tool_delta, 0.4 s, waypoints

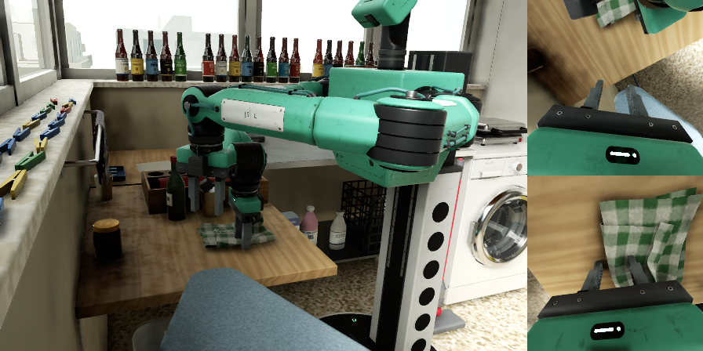R -38 432 916, -2 100 5, -35 -6 94, 46. L -106 299 779, 0 100 0, 94 0 -34, 43. Camera 450, 1 28 96, 100 -3 0

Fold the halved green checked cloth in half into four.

R501500504 L500500500
